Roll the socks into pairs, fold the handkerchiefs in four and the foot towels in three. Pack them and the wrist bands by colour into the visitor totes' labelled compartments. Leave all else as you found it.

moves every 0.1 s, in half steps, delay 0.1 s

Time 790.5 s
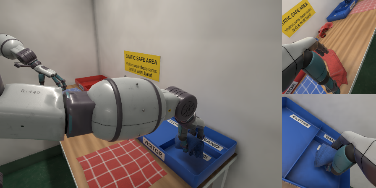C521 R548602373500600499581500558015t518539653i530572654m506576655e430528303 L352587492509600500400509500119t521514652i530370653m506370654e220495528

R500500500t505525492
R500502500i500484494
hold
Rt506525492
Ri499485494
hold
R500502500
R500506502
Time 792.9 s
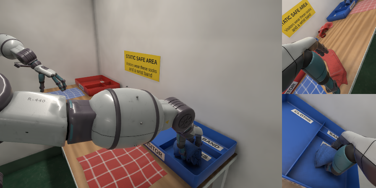C521 R547612373500600500581500559015t518539653i531572654m506576655e429532306 L352587492509600500400509500119t521514652i530370653m506370654e220495528

hold
hold
hold
Rt505522493i499487495m500492497
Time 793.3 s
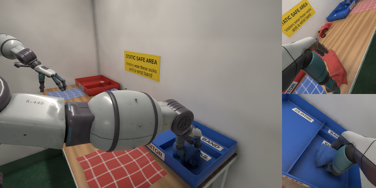C521 R547613373500600500581500559015t518539653i531572654m506576655e429532306 L352587492509600500400509500119t521514652i530370653m506370654e220495528

Rt504506498i499502499m500504499
Rt503484501i499522501m499520501
Rt503473500i499529500m500526500
Rt501472500i500527499m500523499
Rt500483499i500513499m500511499
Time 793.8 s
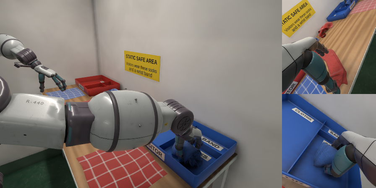C521 R547613373500600500581500559058t522520654i530597655m506599655e428532306 L352587492509600500400509500119t521514652i530370653m506370654e220495528

Rt500495500i500503500m500503500
Rt500501500m500499500
hold
hold
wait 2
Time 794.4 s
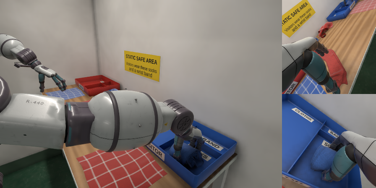C521 R547613373500600500581500559073t521511653i530604655m506604654e428532306 L352587492509600500400509500119t521514652i530370653m506370654e220495528

hold
hold
R500500498
R500498498
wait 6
R500498500
hold
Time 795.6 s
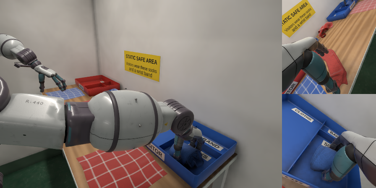C521 R547612372500600500581500559073t521511653i530604655m506604654e428532305 L352587492509600500400509500119t521514652i530370653m506370654e220495528

hold
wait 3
R500484500
R502468500
R502452500
